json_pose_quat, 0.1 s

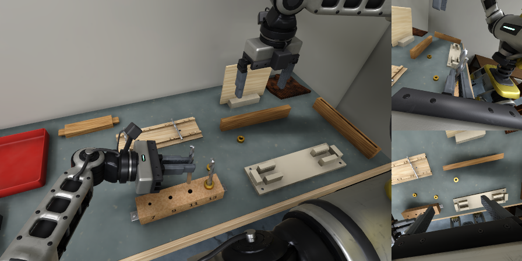R 403 10 237, 0 0 -100, 0 -100 0, 110. L 311 228 134, -9 -95 -29, -99 7 9, 10. Base. Camera 31 323 577, 63 -24 -74, -34 -94 3
{"right": {"position": [0.403, 0.010, 0.237], "rotation": [0.000, -1.000, 0.000, 0.000], "gripper": 0.110}, "left": {"position": [0.311, 0.228, 0.134], "rotation": [0.461, 0.566, -0.568, 0.379], "gripper": 0.010}, "base": [0.000, 0.000, 0.000]}

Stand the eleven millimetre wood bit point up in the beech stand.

{"left": {"position": [0.295, 0.235, 0.132], "rotation": [0.483, 0.504, -0.594, 0.402], "gripper": 0.000}}
